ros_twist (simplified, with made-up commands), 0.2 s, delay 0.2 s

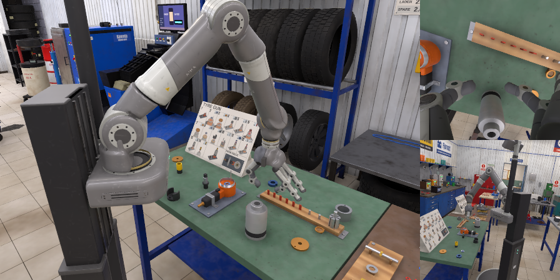R 521 167 120, 0 1 -100, 81 -58 0, 55, tips 0 -39 163, 30 124 157, 0 39 166, -30 125 157. Base. Camera 229 -784 752, 8 91 -40, 100 -9 -2

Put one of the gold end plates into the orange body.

twist: {linear: {x: 0.087, y: -0.204, z: -0.058}, angular: {x: 0.00, y: 0.00, z: 0.00}}
gripper: {position: 0.055}
thumb: {thumb_x: 0.000, thumb_y: 0.000, thumb_z: 0.000}
index: {index_x: 0.000, index_y: 0.000, index_z: 0.000}
middle: {middle_x: 0.000, middle_y: 0.000, middle_z: 0.000}
ring: {ring_x: 0.000, ring_y: 0.000, ring_z: 0.000}
cmd_vel: {linear: {x: 0.000, y: 0.000}, angular: {z: 0.00}}
